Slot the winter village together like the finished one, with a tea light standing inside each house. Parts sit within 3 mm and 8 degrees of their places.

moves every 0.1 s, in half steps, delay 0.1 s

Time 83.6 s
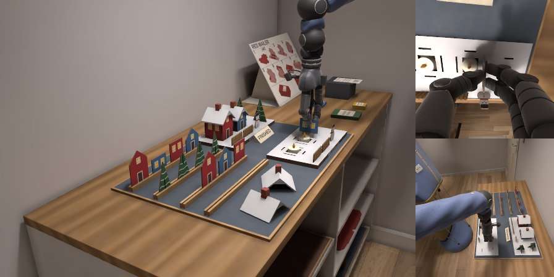C521 R581607560504600504555495584000t500490676i515509677m485509678e671472580

R500496496
hold
hold
R501502498501498498500
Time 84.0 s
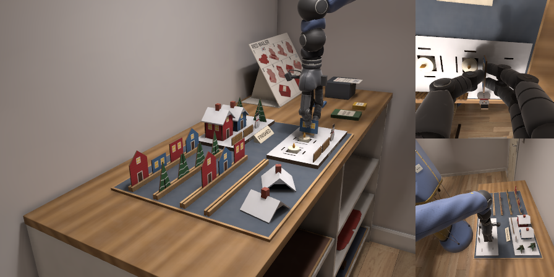C521 R581607560504600505555494584000t500490676i515509677m485509678e671473580

R499506497504498497500
R499506497
R502504496
R502506496
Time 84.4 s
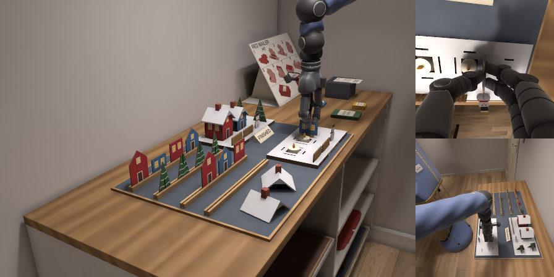C521 R581609560505600506554492584000t500490676i515509677m485509678e669473580

R502508496
R499508497
R501510498
R502508496
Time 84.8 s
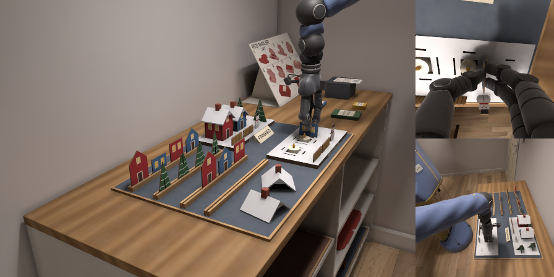C521 R581611560505600506554492584000t500490676i515509677m485509678e668474580

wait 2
Rt500522488i500483492m500481491
R502500496t500511495i500492497m500491496
R502498496t500499500i500500501m500500501
Rt500498500i500501500m500501500
R502494496t500498500i500503500m500503500
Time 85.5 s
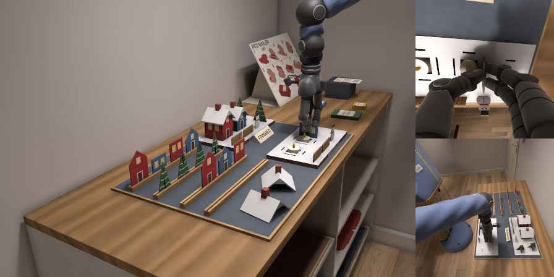C521 R581611560505600506554492584000t500488676i515510678m485510679e668474580

R502478496t500497499i500504499m500504499
R496458494501502498500t500493500i500507500m500509500
R476440485500514500500m500507500e480474494
R449430476500526500500e461466493
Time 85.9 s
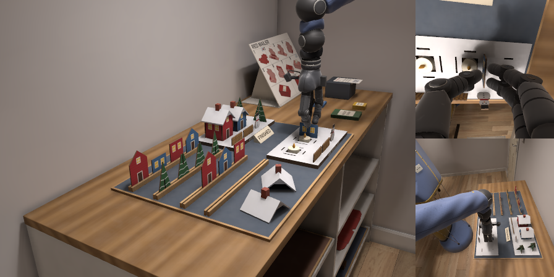C521 R580606559505600506555492583011t500483676i515515678m485516678e669473580

R425438466500532500500i500502500e433468491
R411452459500534500500m500501500
R404466455500534500500i500501500
R406474456498536499500
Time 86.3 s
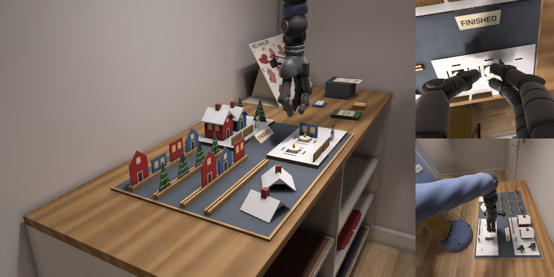C521 R564595552506600505573492568016t500480676i515518678m485519678e656466578

R406478456500536500500
R404480455500534500500e403500475
R403484453499534502500e401480465
R402486454501534503500e402470459
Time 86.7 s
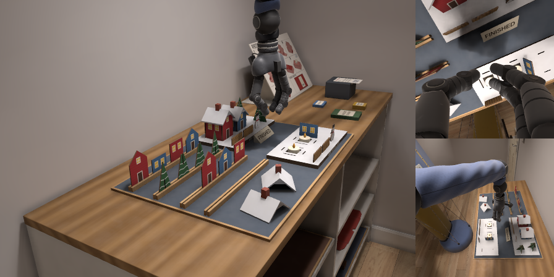C521 R543591544508600503588492547016t500480676i515519678m485519678e635465573

R402488454501534503500e406490461
R402490454501534503500e411508464
R404494455499536502500e414518463
R404498455499536502500
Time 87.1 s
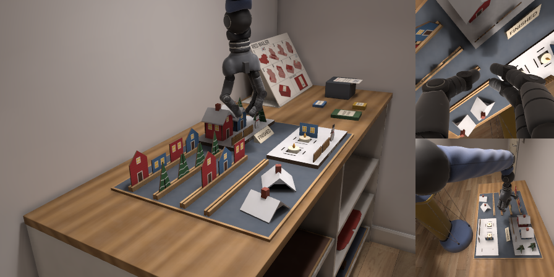C521 R522589534507600501597492523016t500480676i515519678m485519678e614461565

R402498454501534503500
R404500455502534501500e413510447
R404502455502534501500e409496436
R405504454501534503500e414506436
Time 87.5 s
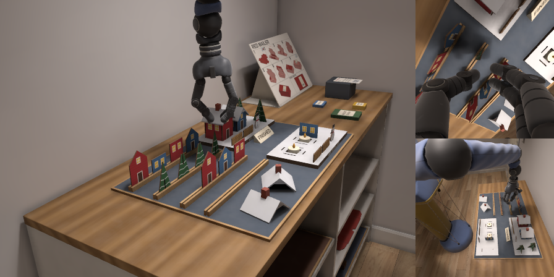C521 R502590525508600499600492497017t500480676i515519678m485519678e595464555

R403508453501534503500
R404512455501534503500
R406518456502534501500
R407524457502536501500
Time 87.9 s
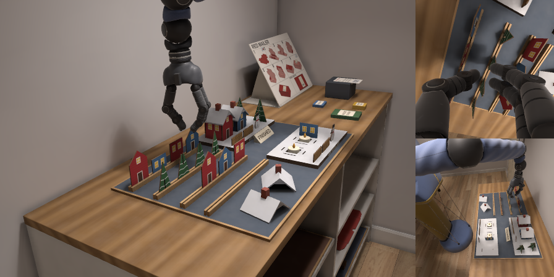C521 R478593515507600498595492469017t500480676i515519678m485519678e573470537

R412536457501536503500
R422548463501532503500
R450562475501524503500
R479566489504514502500
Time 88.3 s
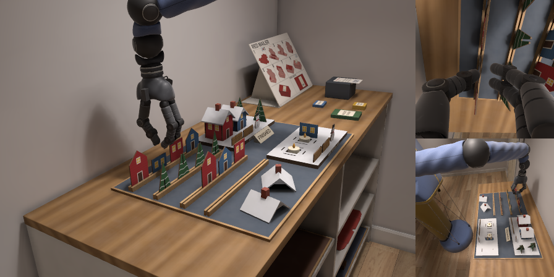C521 R462603508507600496585492448017t500480676i515519678m485519678e560482524

R496556498504508502500
R501536498501502503500
R503518499
hold
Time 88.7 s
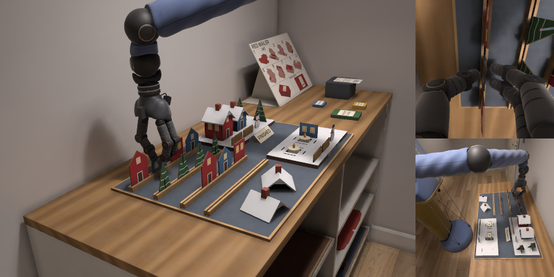C521 R461612508506600497583493445017t500480676i515519678m485519678e559487522

hold
hold
Rt500504500i500495500m500495500
hold
Rm500495500
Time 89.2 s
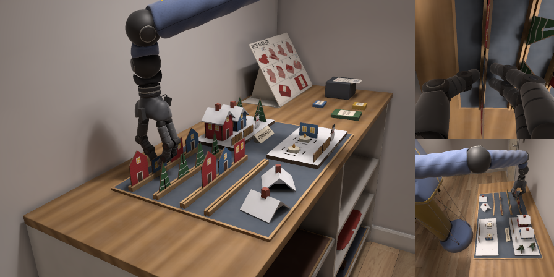C521 R461613508505600497584494445015t500481676i515518678m485518678e559488523

Rt500504501i500495500m500495500
Ri500495500m500495500
Rt500504500i500495500m500495500
Rt500506500i500495500m500495500
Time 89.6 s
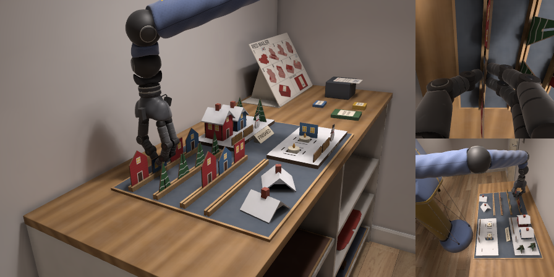C521 R461613508505600497584494445004t500486677i515512678m485512678e559488523

Rt500502500i500499500m500499500
Rt500510495i500493496m500493496
Rt500519490i500486493m500485493
Rt500524486i500481490m500480490
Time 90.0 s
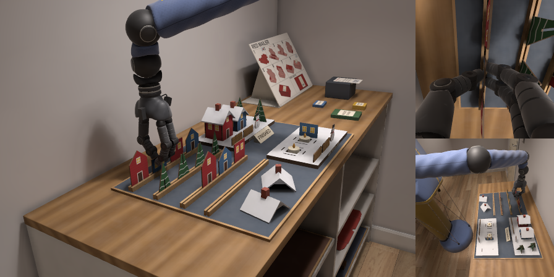C521 R461612508505600497584494445000t500488677i515510678m485510678e559488523

hold
Rt500523487i500481491
hold
R502484496
R502466496
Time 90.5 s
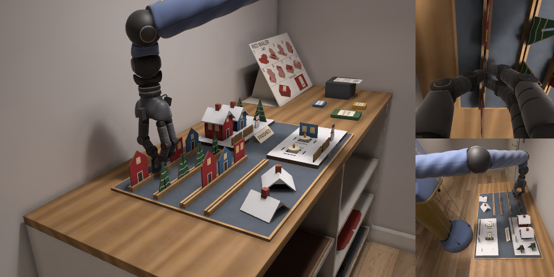C521 R461613508505600497584494445000t500490676i515509677m485509678e559488523

R499440497
R500416496e499444493
R512406499500494500500e505420496
R534416508500484500500e520418513
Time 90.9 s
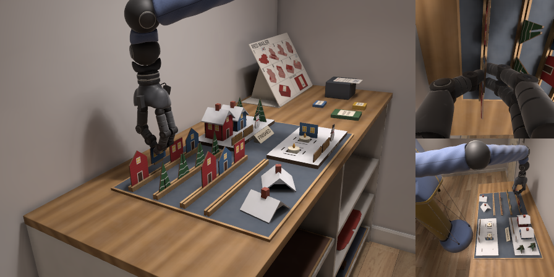C521 R461602508505600497584494445000t500490676i515509677m485509678e561480524

R560442519500474500500e541440539
R582466528501466498500
R592484531499464497500
R593494529498464499500
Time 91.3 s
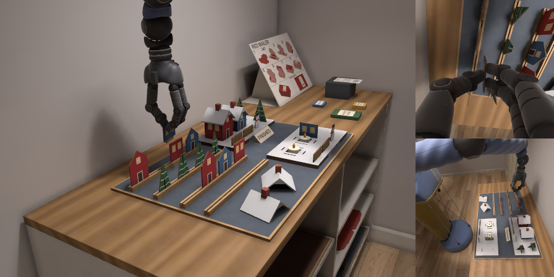C521 R472589512505600499592495461000t500490676i515509677m485509678e570464532

R593498529498464499500
R593500529499464497500
R594502528501462498500e567496554
R593502529501462498500e569498553
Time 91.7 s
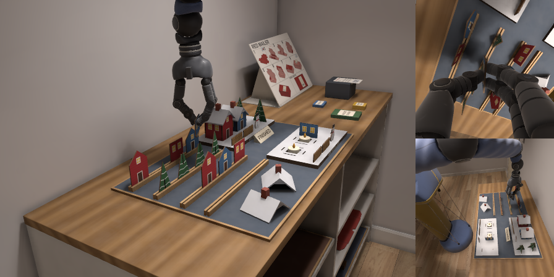C521 R492588519506600499599494486000t500490676i515509677m485509678e585459545

R593504529499464497500e567490545
R593506529499464497500
R593508529501464498500
R591506528500464500500
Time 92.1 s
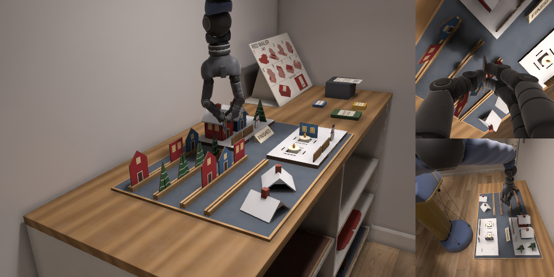C521 R512590526506600501599494514000t500490676i515509677m485509678e601456556

R594510528500464500500
R593510529499464497500
R593512529499464497500e570496531
R591514528501464498500e577508535
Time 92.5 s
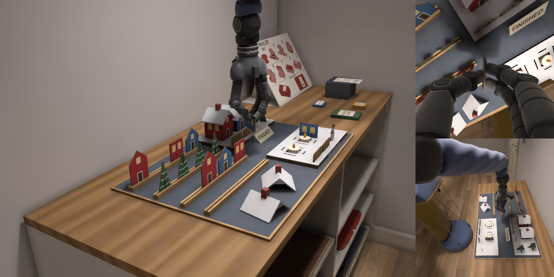C521 R532592532505600503592494539000t500490676i515509677m485509678e617454564

R591516528501464498500e584522538
R592516527501464498500e593546543
R591520528500464500500e595542537
R591526528501464498500e590528530
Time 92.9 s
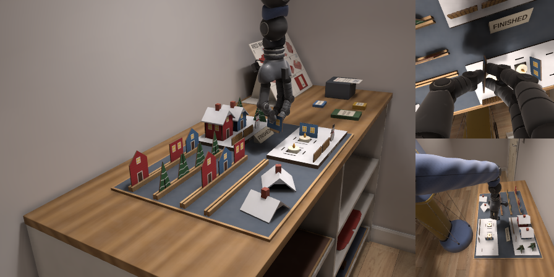C521 R551596539505600504578494563000t500490676i515509677m485509678e635458572

R581528526501466498500
R570532520501470498500e570546522
R549534514501478498500e557556520
R526532506501486498500
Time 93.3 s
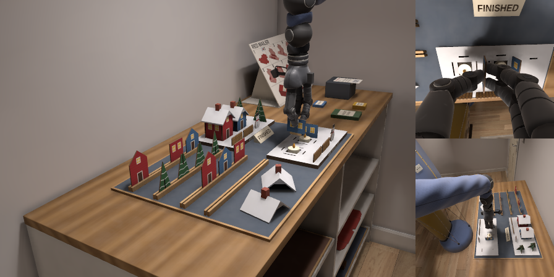C521 R568602545504600505560494580000t500490676i515509677m485509678e652464577

R509522500
hold
R499500497500500500500
hold
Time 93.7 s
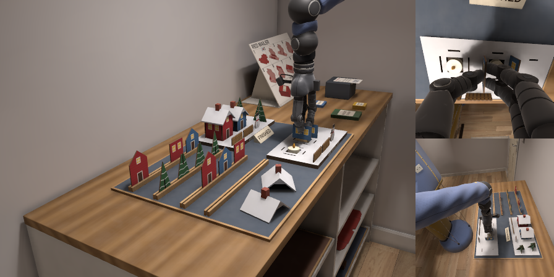C521 R572607546504600505555493584000t500490676i515509677m485509678e655470579

hold
R501498498
R501502498
R499504497
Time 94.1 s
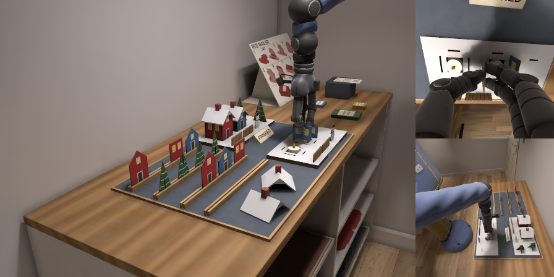C521 R572608546504600505555493584000t500490676i515509677m485509678e655470579

R499504497
R500506496
R502508496
R501508498t500522488m500480490
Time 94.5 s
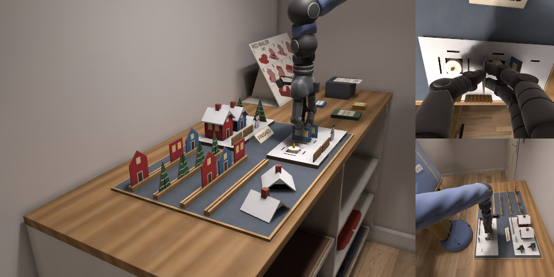C521 R572609546504600505555493584000t500490676i515509677m485509678e655471579

R499508497
R500508496
R502506496
hold
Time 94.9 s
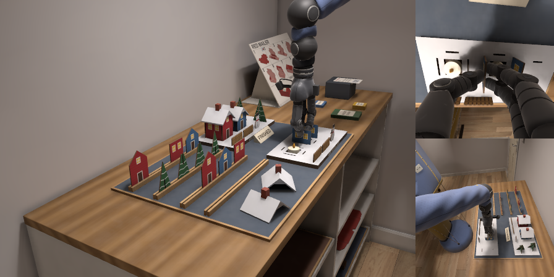C521 R572611546504600505555493584000t500490676i515509677m485509677e654472579

hold
R502500496t500516492i500486494m500486493
R502498496t500505498i500496498m500496498
Rt500499500i500501500m500501500
R502494496501502498500t500498500i500502500m500502500
R500478496501506498500t500497500i500503500m500503500
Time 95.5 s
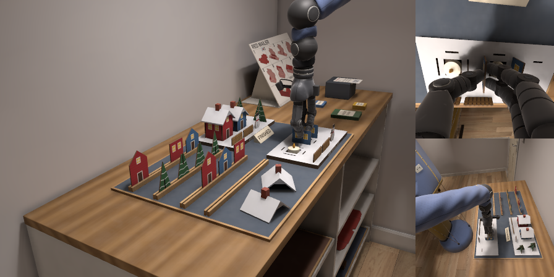C521 R572611546505600505555493583001t500487676i515511678m485511678e654472579

R496460494500514500500t500496500i500504500m500505500
R487448491499526502500t500493500i500507500m500507500
R476444485500534500500t500495500m500506500e485476495
R465448480500536500500e471476492
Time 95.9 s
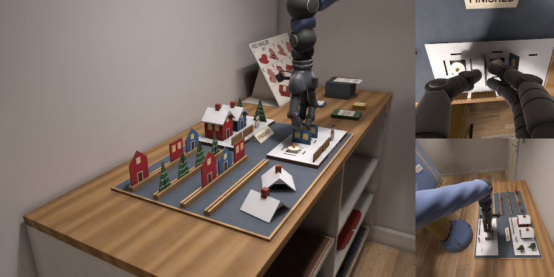C521 R570603545505600504566494575012t500482676i515516677m485516678e655469579

R458456476500538500500t500499500e464482491
R455464475500538500500
R453468474500538500500i500501500
R452472471500538500500
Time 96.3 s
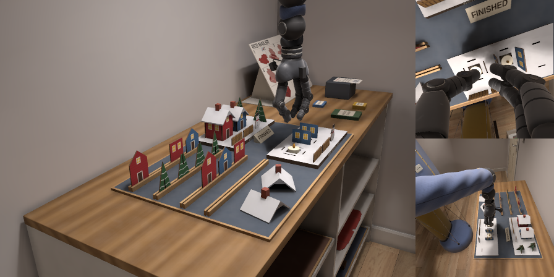C521 R561595541506600503584493554016t500480676i515518678m485518678e648465577

R450476470500538500500
R447480471500536500500
R447484468500536500500
R447488468500538500500e449502485
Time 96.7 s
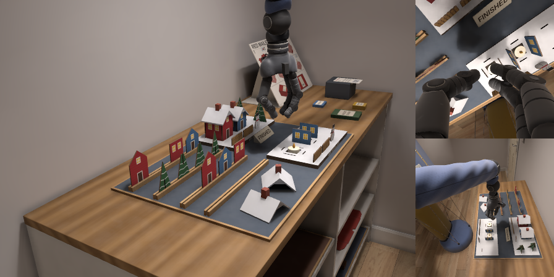C521 R550591535507600501595493529016t500480676i515519678m485519678e637464574

R447492468500538500500e450498483
R446494470499538502500e445482476
R447498471501538503500e446480475
R447500468502538501500
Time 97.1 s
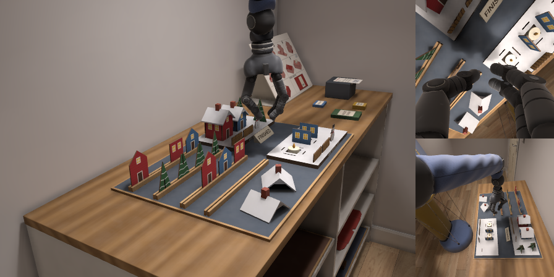C521 R538590529507600500600493501016t500480676i515519678m485519678e626462570

R448506469500536500500
R447512471499536502500
R452520471501538503500
R457528474502538501500
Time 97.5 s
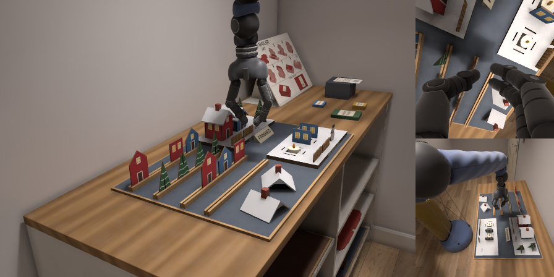C521 R527592523506600498596493474016t500480676i515519678m485519678e615463565

R461536476500536500500
R473546482500534500500
R488552489502530501500e483542498
R496546495501518503500e491534500
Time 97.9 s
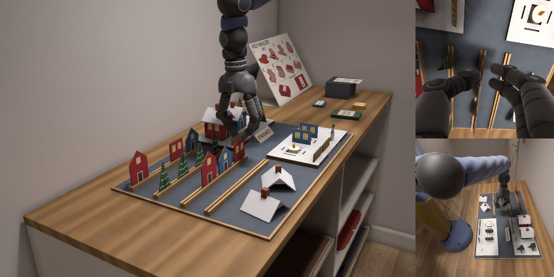C521 R520601519507600497586493450016t500480676i515519678m485519678e606471563

R499532497
R502518496
hold
hold
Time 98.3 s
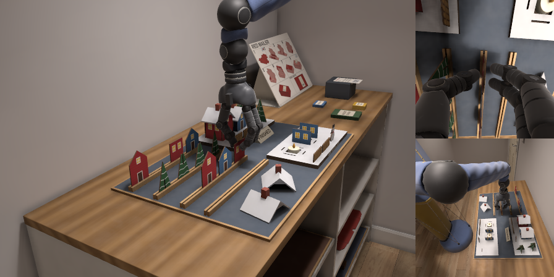C521 R520608519505600497583494445016t500480676i515519678m485519678e605476563

hold
Rt500503500i500497500m500497500
Rt500504500i500496500m500496500
Rt500504500m500496500
Rt500504500i500496500m500496500
Rt500504500i500496500m500496500
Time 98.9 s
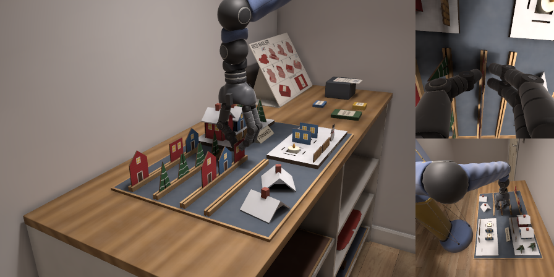C521 R520608519505600497584494445009t500483676i515516678m485515678e605476563

Rt500504500i500496500m500496500
Rt500504500i500496500m500496500
Rt500504500i500496500m500496500
Rt500499500i500499500m500501500
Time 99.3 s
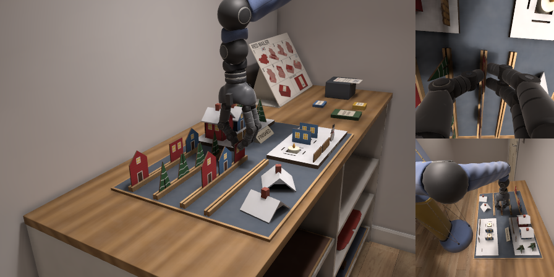C521 R520608519505600497584494445001t500488677i515511678m485511678e605476563

Rt500508496i500494497m500494497
Rt500518491i500487494m500486494
Rt500525486i500482491m500481491
Rt500523487
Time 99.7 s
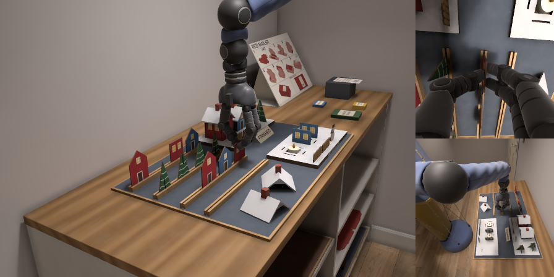C521 R520608519505600497584494445000t500490676i515510677m485510677e605476563

hold
R501492498t500522488
R501478498500498500500
R502462496500494500500
